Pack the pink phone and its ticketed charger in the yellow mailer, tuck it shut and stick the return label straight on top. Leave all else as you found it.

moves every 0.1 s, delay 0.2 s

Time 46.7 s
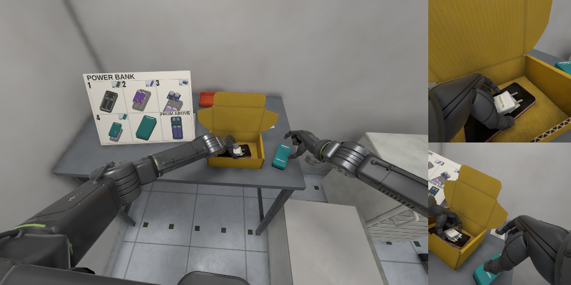C551 R561623346465589528496469595041t513503605i513576605m506537562r492534556l482533550e618576250 L519655366550587497493501400035t513492604i513426605m505464562r492467554l482467548e439598298 E507550

L498498499t501487499i501514499
L498493499t500492500i500504500m500500497r500500498
L499482500t500499500i500496501r500500498l500500498
L500469499t500507500i499491501m500500497r500500498
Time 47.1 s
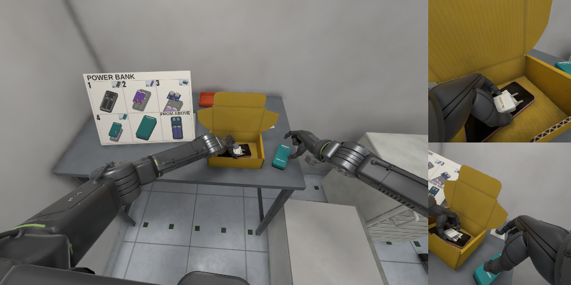C551 R561623346465589528496469595041t513503605i513576605m506537562r492534556l482533550e618576250 L519655366550587497493500400021t513486604i514440605m505463559r492466552l482466547e439598298 E507550

L499460499t500508500i499492500m500500499r500499500l500501500
L499455498t500505500i499495500m500500502r500499502l500501502
L499458499i500498500m500500505r500500505l500501504
L499467499i500499500m500500505
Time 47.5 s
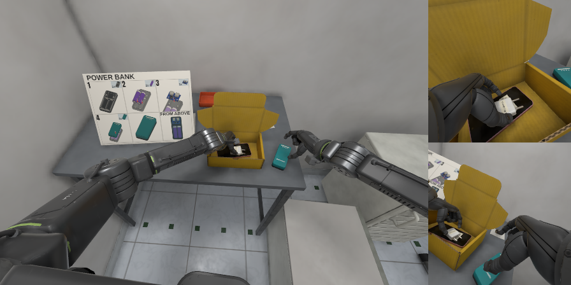C551 R561623346465589528496469595041t513503605i513576605m506537562r492534556l482533550e618576249 L519646365550587497493500400031t513491605i513431605m505463557r492466551l482467546e435595299 E507550

L499481499l500500502
L499491499l500500501
hold
hold
